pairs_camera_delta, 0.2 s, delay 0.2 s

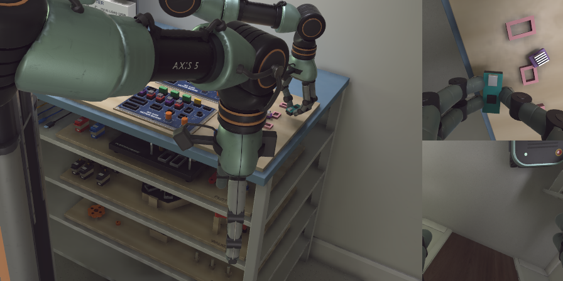R 27 99 787, -7 83 55, 0 -56 83, 126, tips 0 -75 146, 12 74 147, -12 74 147. L 217 -88 1495, -6 83 56, -67 -44 59, 13, tips 0 15 144, 12 -15 146, -12 -15 146. Base. Camera 1584, 6 -83 -55

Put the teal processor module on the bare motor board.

R: position x=+0 y=+0 z=+0 rotation rx=+0.0 ry=+0.0 rz=-0.1 | L: position x=-91 y=-23 z=+0 rotation rx=-1.8 ry=+13.1 rz=+8.4 grip=-13 thumb thumb_x=+0 thumb_y=-21 thumb_z=-10 index index_x=+0 index_y=+19 index_z=-8 middle middle_x=+0 middle_y=+17 middle_z=-7
